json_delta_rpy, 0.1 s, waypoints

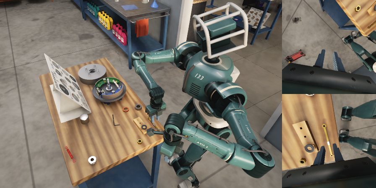R 330 32 57, -1 0 -100, -97 -25 1, 26. L 384 359 206, -1 -1 -100, -71 -71 1, 26. Base. Camera 614 754 947, -20 -72 -67, -97 26 1

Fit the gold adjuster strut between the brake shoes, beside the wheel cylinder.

{"right": {"position": {"x": 1.4, "y": 0.3, "z": -17.0}, "rotation": {"roll": -0.1, "pitch": -0.4, "yaw": 0.2}}, "left": {"position": {"x": 0.4, "y": -0.3, "z": 0.5}, "rotation": {"roll": 0.2, "pitch": -0.3, "yaw": 0.2}}, "base": {"forward": -0.1, "left": 0.6, "turn_left": 0.0}}
